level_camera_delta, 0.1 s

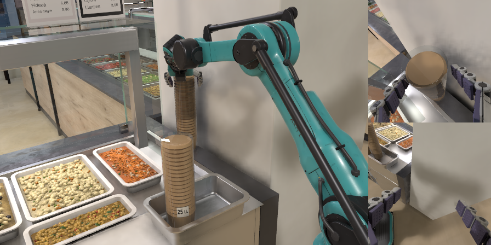R 600 236 881, -59 64 49, 58 -8 81, 116. L -13 350 1254, 8 64 76, 100 0 -10, 94. Camera 1523, -2 38 93, 100 5 0

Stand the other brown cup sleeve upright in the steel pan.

R500500500500500500500 L501510512501508499500
